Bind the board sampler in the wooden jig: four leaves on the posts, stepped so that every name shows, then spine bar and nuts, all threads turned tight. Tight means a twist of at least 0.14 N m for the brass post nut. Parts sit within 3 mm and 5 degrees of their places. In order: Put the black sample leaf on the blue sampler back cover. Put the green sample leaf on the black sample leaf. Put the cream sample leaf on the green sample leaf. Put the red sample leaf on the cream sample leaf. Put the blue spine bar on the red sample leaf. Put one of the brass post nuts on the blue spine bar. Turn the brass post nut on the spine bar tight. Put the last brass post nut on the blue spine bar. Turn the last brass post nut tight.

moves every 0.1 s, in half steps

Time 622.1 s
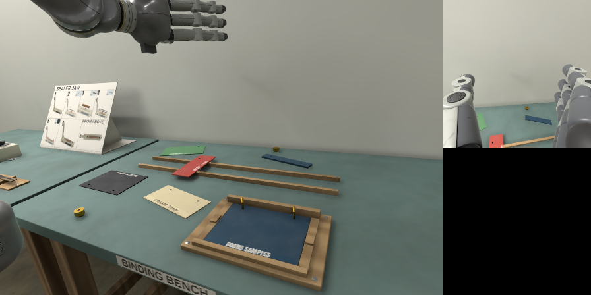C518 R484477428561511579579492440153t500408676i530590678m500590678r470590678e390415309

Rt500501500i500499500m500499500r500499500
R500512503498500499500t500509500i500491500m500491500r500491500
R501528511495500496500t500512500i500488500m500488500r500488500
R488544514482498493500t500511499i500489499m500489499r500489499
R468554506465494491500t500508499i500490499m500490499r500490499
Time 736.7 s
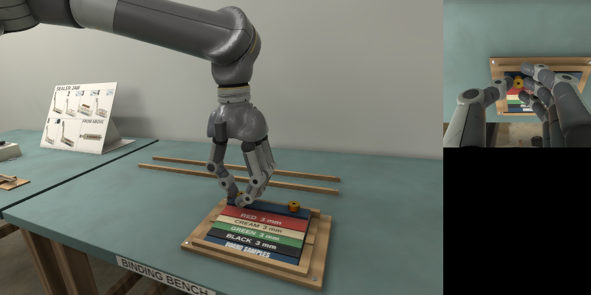C518 R507558367500600500587499451016t500481675i530514676m500521679r470514677e411464374

R502502501502602501500e495560533
R502502501502604501500
R502502501500604500500t500505498m500489496
R502502501500604500500e499564526
R502502501500604500500
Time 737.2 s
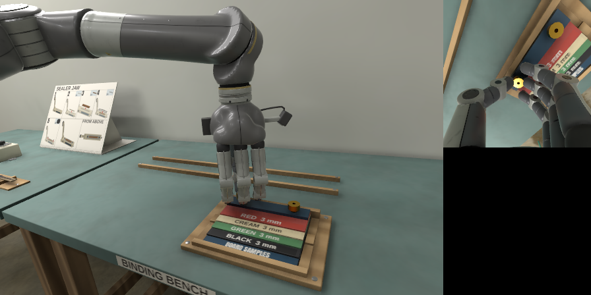C518 R507558367500600500495500400016t500482675i530514676m500521679r470514677e410481382

R502502501502604501500
R502502501502604501500e508564515
R501502498500604500500m500488496r500499500
R501502498500604500500
R501502498502604501500
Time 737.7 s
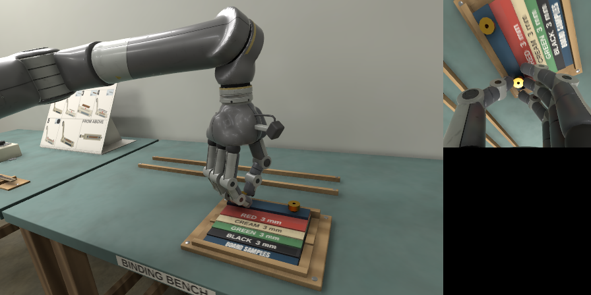C518 R508559367500600500412500452016t500481675i530514676m500521678r470513677e411498386

R501502498502604501500t500506498e513562503
R500502500500602500500
R500502497500600500500
R500502497502584501500
R500502497502562501500t500505499m500492498
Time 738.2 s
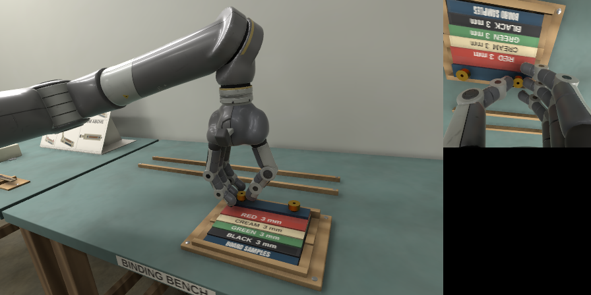C518 R508559366500600500409500542016t500481675i530514676m500520678r470513677e414514387

R498502499500538500500t500502499m500497499
R498502499499518502500t500499500i500501500m500501500r500501500
Rt500498500i500503500m500502500r500503500
Rt500497500i500504500m500504500r500504500
R498502499500500500500t500496500i500505500m500504500r500505500
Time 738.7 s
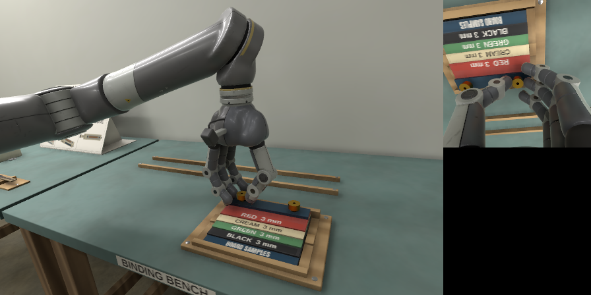C518 R508559366500600500419500558021t500478676i530516676m500522678r470515677e415516387

R500500500t500495500i500506501m500503500r500507501
Ri500505501r500507501
R501498498500492500500i500504501m500500499
R498498499500454500500i500503501r500503501e496480502
R497496500500416500500
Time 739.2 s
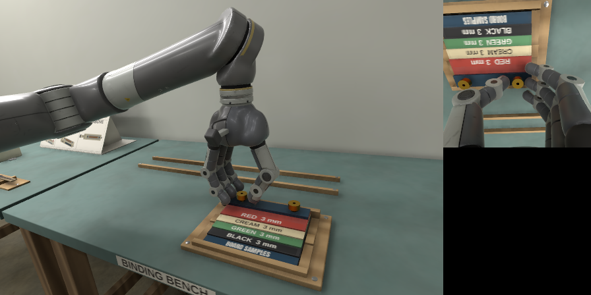C518 R508559366500600500411500545028t500474676i530523677m500524678r470523678e414514387

R499496502500400500500
R499498502500396500500
R500500500500396500500
R498500499501396498500e488442495
R499498502501394498500
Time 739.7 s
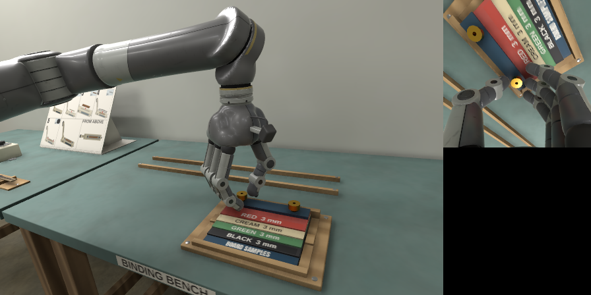C518 R507559366500600501414500449028t500474676i530524678m500524678r470524678e411497386

R499498502498396499500
R500498500498396499500e495444488
R500500500500398500500
R500500500500398500500
R500498500500396500500
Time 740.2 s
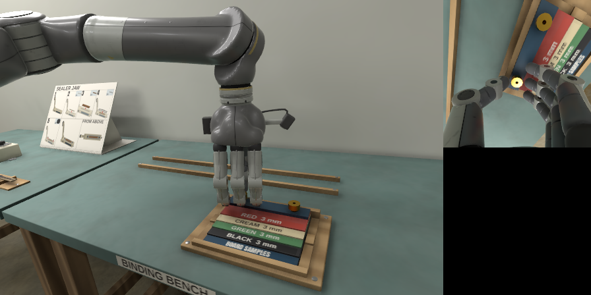C518 R507559367499600500497500400028t500474676i530524678m500524678r470524678e411479382

R500498500501396498500e501442474
R501498498501396498500
R500500500498396499500
R500498500498396499500e509446468
R499500502500396500500
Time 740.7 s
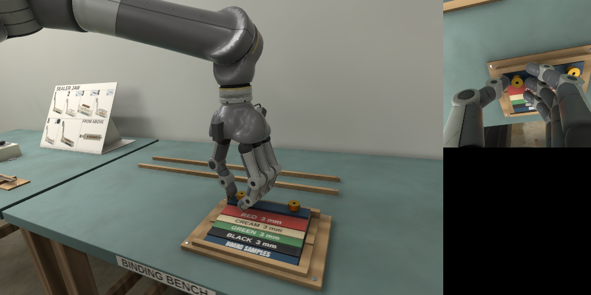C518 R507559367500600500584500445028t500474676i530524678m500524678r470524678e413463373

R500500500500398500500
R500498500500398500500e514456462
R500498500500396500500
R500500500500396500500
R500498500500396500500e517464459
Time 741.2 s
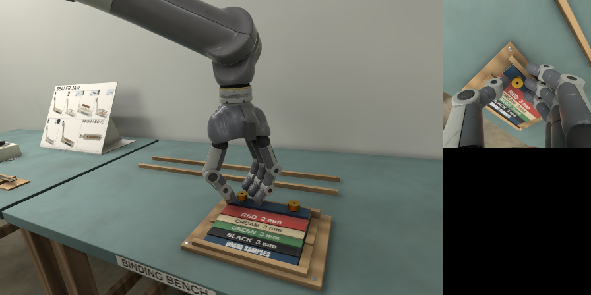C518 R507559367500600500591500542028t500474676i530524678m500524678r470524678e417449361

R500498500500398500500
R499500502500398500500
R500500500500396500500e519472460
R498500499500396500500
R498500499500396500500
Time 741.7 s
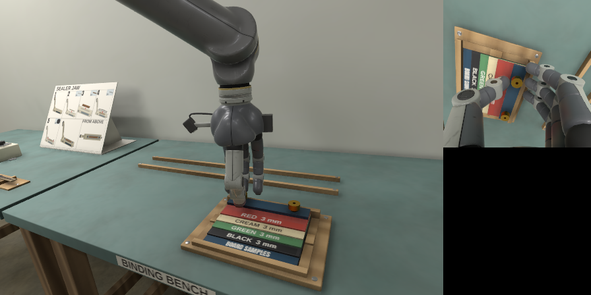C518 R507559367500600500513500599028t500474676i530524678m500524678r470524678e423441350

R500500500500400500500t500504500i500497500m500497500r500496500e518484468
R500502500500416500500i500496500m500496500r500495500
R500502500500438500500t500504500i500496500r500495500
R501500498500464500500t500504500i500496500m500496500r500496500
R501500498500484500500t500499500i500497500m500496500
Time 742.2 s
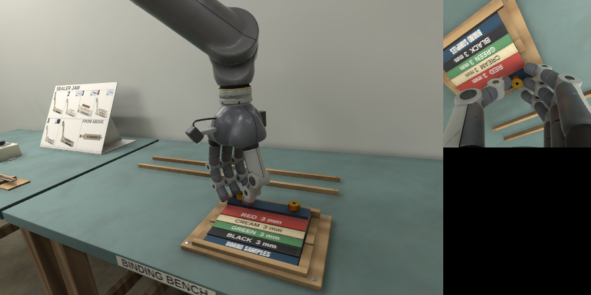C518 R507559366500600500446500584021t500477676i530520678m500521678r470519678e426438343

R500500500500494500500t500502500i500500499m500501500
Rt500505498i500499499m500499499r500498499
Rt500509497i500498499m500497499r500497498
Rm500496499
R500500500500508500500t500508497i500497499m500495498r500497499
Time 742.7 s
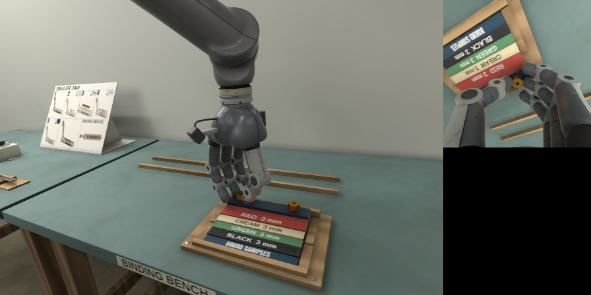C518 R508559366500600500444500583018t500480675i530517677m500521678r470515677e427438343

R498500499500546500500i500498500
R498500499500586500500m500494499e482514532
R497500500500602500500t500506498i500499500
R497500500500604500500r500499500
R497500500500604500500i500499500m500493498e479522540
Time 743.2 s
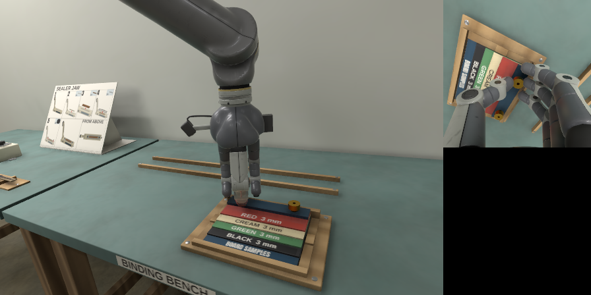C518 R507559366500600500515500599017t500482674i530515677m500521678r470513676e423441350

R497500500500604500500r500499500
R497500500500604500500i500499500m500492497
R500500500500604500500e479534545
R499500502499604502500t500505499m500491497r500499500
R500500503500604500500
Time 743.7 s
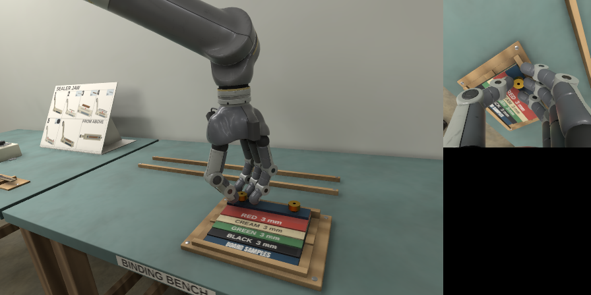C518 R507559366500600500592500539016t500482674i530514677m500521678r470512676e417450362

R500500500500604500500e480544544
R499500502500604500500t500506498i500499500
R500502503500604500500
R502500501500604500500e487556539
R502500501500604500500
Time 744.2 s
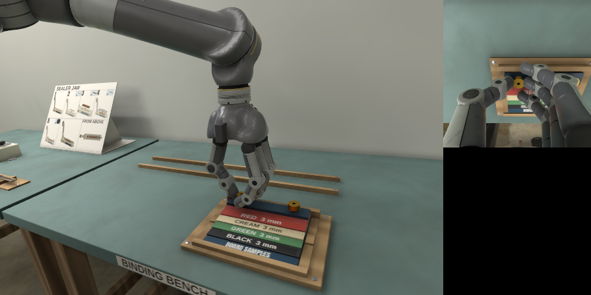C518 R507559367500600500582500443016t500482675i530513676m500521678r470512676e412463374

R500502503500604500500t500504499
R502500501500602500500m500492498e495560533
R502500501500604500500t500503500m500492498
R500502500500604500500i500501501
R500502500502604501500t500502500m500493498r500501501e500562521
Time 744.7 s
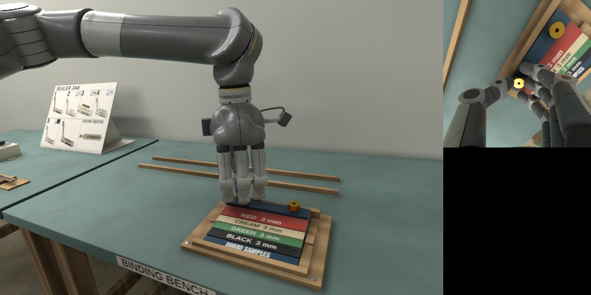C518 R507559367501600500495500400017t500482675i530514677m500522679r470512676e410480382

R501502498502604501500t500501500i500502501r500502501
R503502500500604500500t500500499m500494498e504566517
R501500498500604500500m500495499r500502501
R500502500500602500500i500502500
R501502498502604501500t500501500m500496499e513562506
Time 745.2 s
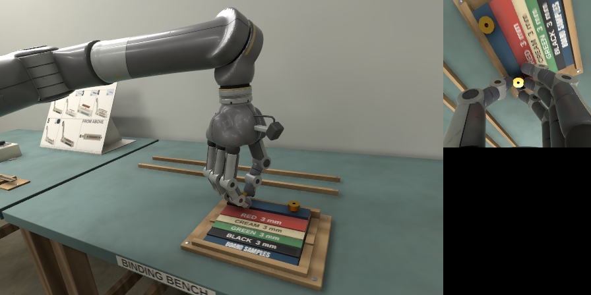C518 R508559367501600500413500451018t500480675i530515678m500521678r470514678e411497387

R501500498502604501500t500502500i500501500m500494498
R503500497500604500500t500504499i500498500m500493498r500499500
R501500496500602500500e517560499
R501502496502584501500m500494498r500499499
R500502497502562501500t500503499m500496499
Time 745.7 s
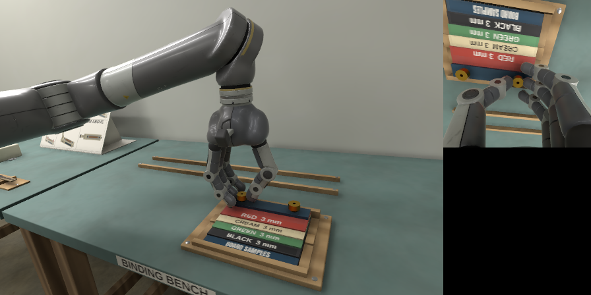C518 R508559367501600500410500543017t500480676i530515678m500521678r470513678e414514387

R498500499500536500500t500501500i500501500m500499500r500501500
R498500499499518502500t500499500i500502500m500501500
Rt500497500i500504500m500502500r500503501
Rt500496500i500505500m500503500r500504501
Rt500495500i500505500m500504500r500506500
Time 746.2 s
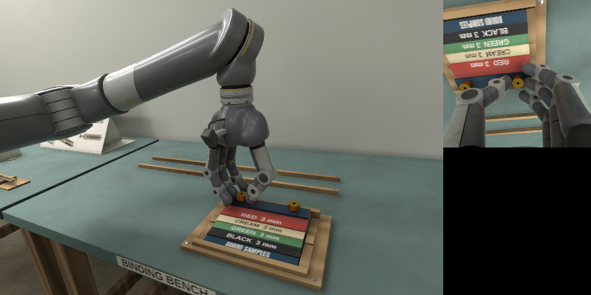C518 R508559366500600500419500559022t500478676i530518677m500523679r470516678e415516387

R499500502i500506500r500508500
Rt500497500m500501499r500507500
R499500502501486498500
R499498502500446500500
R497496500500410500500
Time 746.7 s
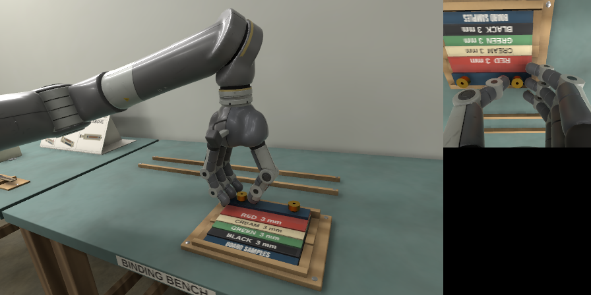C518 R507559367500600500409500542028t500474676i530523678m500525678r470524678e414513387

R497496500500398500500e485442502
R498498499500396500500
R500500500500396500500
R500498500500396500500e490442494
R500498500498396499500
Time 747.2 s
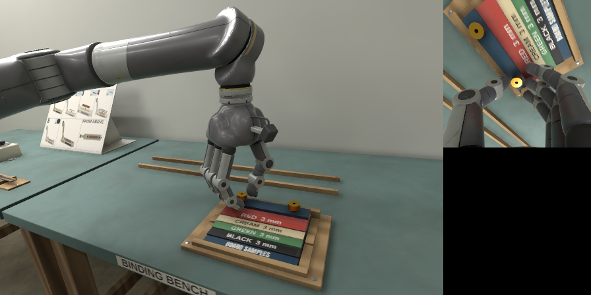C518 R507559366499600500416500446028t500474676i530524678m500525678r470524678e411496386

R500500500498396499500
R500498500500396500500
R500498500500396500500e499440483
R500498500501398498500
R500500500501396498500
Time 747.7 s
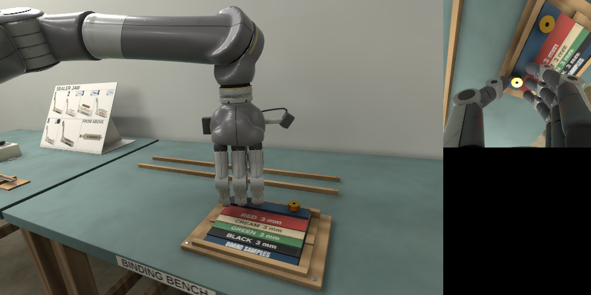C518 R507559366500600500492500400028t500474676i530524678m500525678r470524678e411478381

R500500500500396500500e505442473
R500498500500396500500
R500498500500396500500
R500498500500398500500e508450467
R500500500498398499500
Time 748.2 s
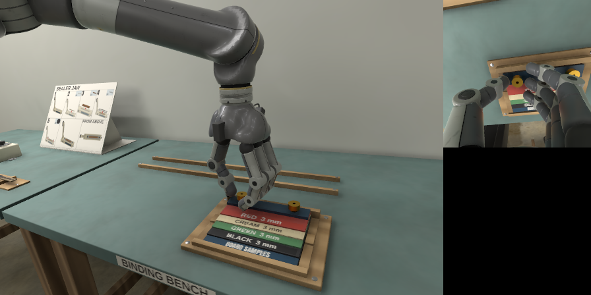C518 R507559366500600500586500448028t500474676i530524678m500525678r470524678e413462372

R499500502500396500500
R500498500500396500500e516452461
R500498500500396500500
R499500502500396500500
R500498500500396500500e517466459
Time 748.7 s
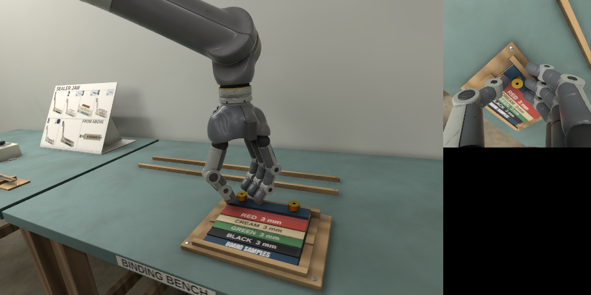C518 R507559367500600500589500545028t500474676i530524678m500525678r470524678e418449361

R500498500500396500500
R499500502500396500500
R500500500500398500500e520474462
R500500500500398500500
R500500500500396500500e517482465
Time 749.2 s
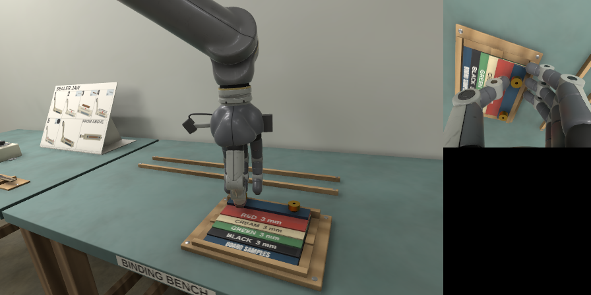C518 R507559367500600500509500600028t500474676i530524678m500525678r470524678e423441349

R501500498500402500500t500506499i500496500m500496500r500495500
R500502500500422500500
R500502500500444500500t500505500m500496500r500495500
R498500499500468500500t500499500i500496500m500496500r500496500
R500500500500486500500t500501500i500501500m500501500r500500499
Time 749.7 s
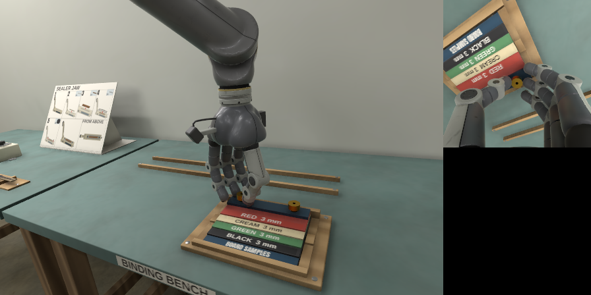C518 R507559366500600500446500584020t500477676i530520678m500521678r470519678e426438343

Rt500503499i500501500m500499500r500499500
Rt500507497i500499499m500498499r500498499
R498500499500500500500t500508497i500497499m500497499r500497499
Rm500497499
R500498500502514501500t500507498i500498500m500496499
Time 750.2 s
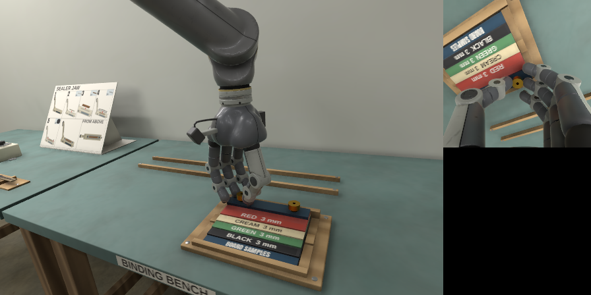C518 R507559366500600500445500584018t500480675i530518677m500521678r470516677e427438342

R500500500502554501500t500507498i500498500m500495499r500498500e490508521
R498500499500588500500
R497500500500602500500t500506498i500498500m500494498r500498500
R497500500500606500500t500507498e479520540
R497500500499604502500m500493498
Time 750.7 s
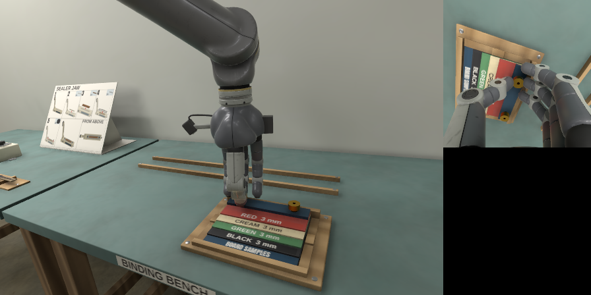C518 R507559366500600500529500596016t500482675i530515677m500521678r470514677e422441350

R497500500499604502500i500499500r500499500
R497500500500604500500m500492498e476530543
R497500503498604499500r500499500
R497500503498604499500i500499500
R499500502500604500500m500491497r500499500e482538542
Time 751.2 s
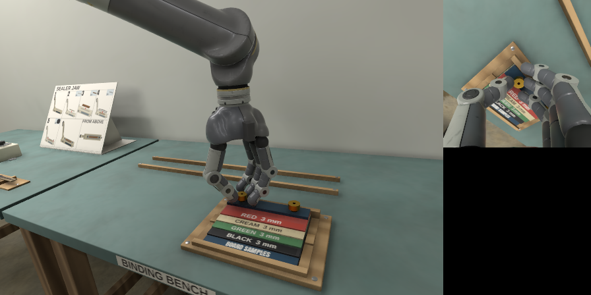C518 R507559366500600500597500526016t500482675i530514677m500522678r470513677e416450362

R499500502500604500500
R500500503500604500500e483548544
R502500501500604500500t500504499
R502500501500604500500
R502500501500602500500t500503499i500501500m500492498r500501500e488558538
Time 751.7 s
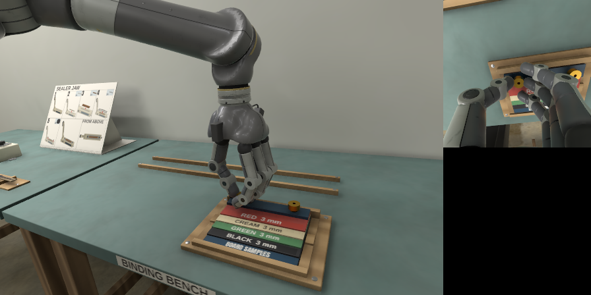C518 R507559367500600500573500432016t500482675i530514677m500522678r470512677e412463374

R500502500500602500500t500503499m500493498
R502500501500604500500
R500500500502606501500t500502500m500492498e496562529
R503502500500604500500m500491497
R503502500500602500500
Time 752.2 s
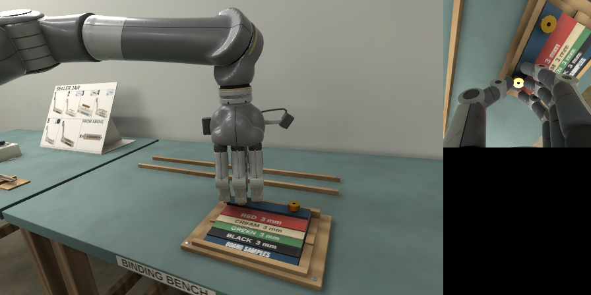C518 R508559367500600500481500402017t500481676i530515677m500521678r470513677e410480382

R500500500500604500500m500494498
R501500498500604500500t500502500i500501501r500501501e504566517
R501502498500604500500t500501500
R501502498500604500500i500502501m500495499r500502501
R501500498502604501500m500496499
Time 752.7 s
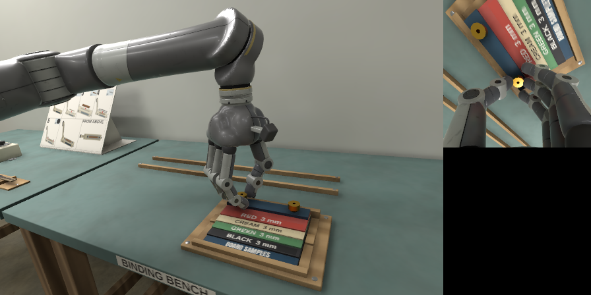C518 R508559367500600500407500464017t500480676i530516678m500521678r470515678e411498387

R501502498502604501500t500501499e513560503
R501502498500604500500r500501500
R500500497500598500500i500501500m500497499
R500500497502580501500
R500502497502556501500
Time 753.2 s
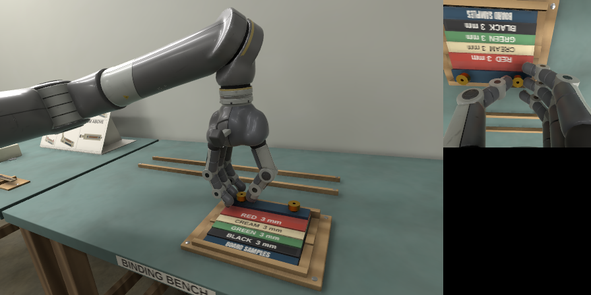C518 R508559367500600500413500549018t500480676i530517678m500521678r470516678e414513387

R500500497500532500500t500501500i500499500m500499500
R498500499500514500500t500499500i500501500m500501500r500501500
Rt500497500i500502500m500503500r500503500
R498500499500502500500t500496500i500504500m500504500r500504500
Rt500494500i500506500m500505500r500507500e504508498
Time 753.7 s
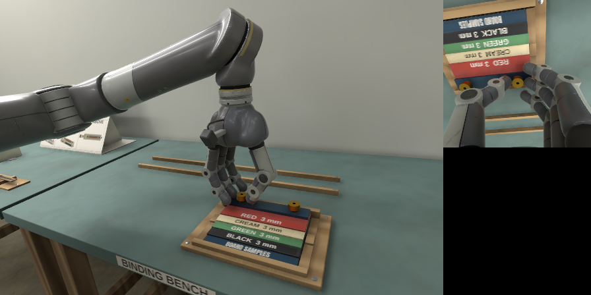C518 R507559366500600500419500559024t500477676i530520678m500524679r470519678e414515387

Rt500496500m500502500
Rm500500499
R499500502500486500500i500502500r500502500
R499498502500446500500
R499496502500410500500
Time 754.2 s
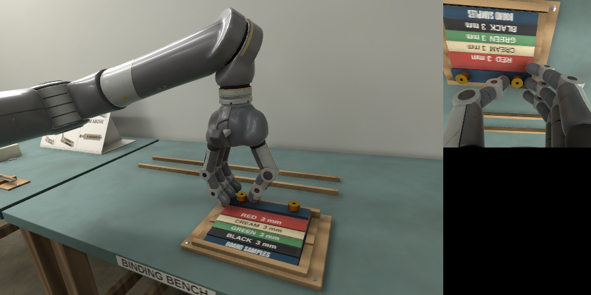C518 R507559366500600500406500534028t500474676i530524678m500525678r470524678e414513387

R499496502500396500500
R499498502500394500500
R499500502500396500500e491440495
R498500499498398499500
R498498499498396499500
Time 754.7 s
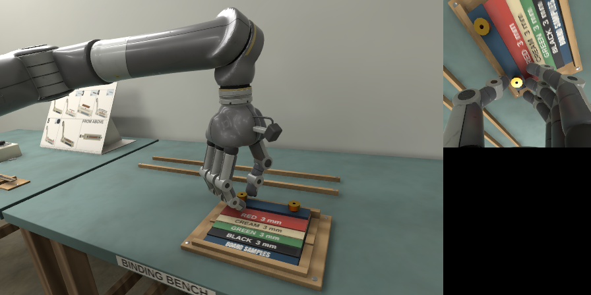C518 R507559366500600500422500438028t500474676i530524678m500525678r470524678e411495386

R500496500500396500500e495438488
R500498500500396500500
R500500500500396500500
R500500500501398498500e500442479
R500500500501396498500
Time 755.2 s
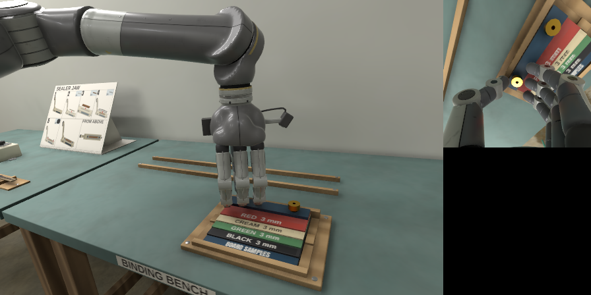C518 R507559366500600500512500401028t500473676i530524678m500525678r470524678e411477381

R500500500498396499500
R500498500498398499500e507444471
R500498500500396500500
R500498500500396500500e512448465
R500498500500398500500
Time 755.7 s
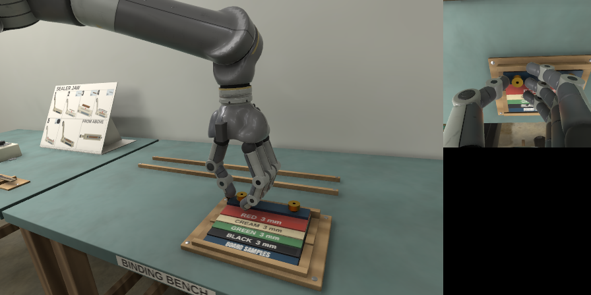C518 R507559366500600500590500457028t500473676i530524678m500525678r470524678e413461372

R500500500500398500500
R500498500500396500500e516454461
R500498500500396500500
R499500502500396500500
R500500500500396500500e517466459
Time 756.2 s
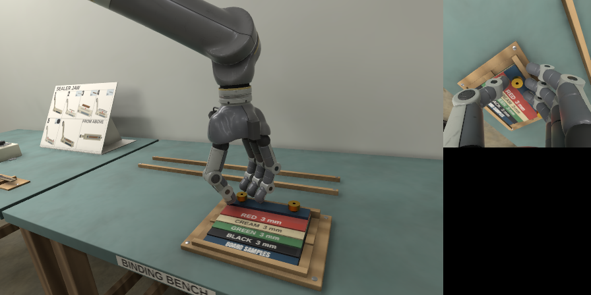C518 R507559367500600500589500545028t500473676i530524678m500525678r470524678e418448360

R500498500500396500500
R500498500500396500500
R500498500500396500500e519476463
R500500500500398500500
R499502502500398500500
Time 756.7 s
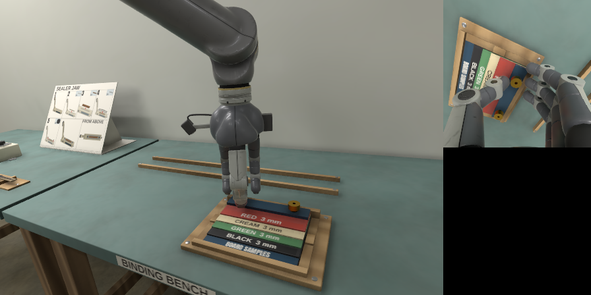C518 R507559367500600500509500600028t500473676i530524678m500525678r470524678e423441349

R501502498500402500500t500506499i500495500m500496500r500496500
R500500500500422500500e513490476
R499500502500444500500
R498500499500468500500t500501500i500496500m500496500r500496500
R501500498500486500500t500499500m500496500
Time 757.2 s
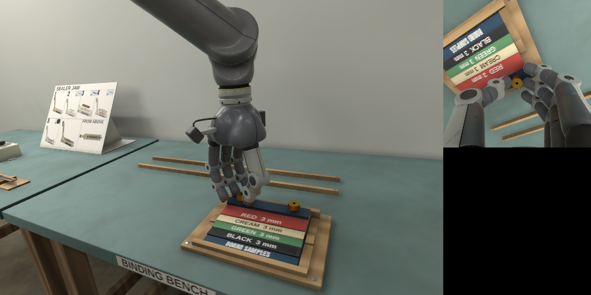C518 R507559366500600500446500584020t500477676i530519678m500521678r470520678e426438343

Rt500502499i500499500m500501500r500501500
Rt500506498i500499499m500499499r500500499
R501500498500500500500t500510497i500497499m500498499r500498499
Rm500497499
R499500502m500495498r500497499
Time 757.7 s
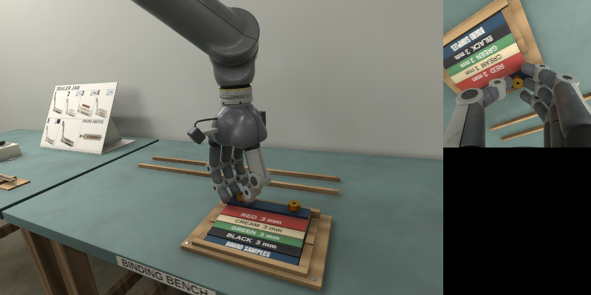C518 R508559366500600500444500583018t500480675i530516677m500521678r470517677e427438342

R499500502500514500500t500507498i500498500
R497500500500554500500m500494499r500498500
R497500500500590500500m500494499e482512532
R497500500500602500500t500507498i500499499
R497500500500604500500m500493498r500499500
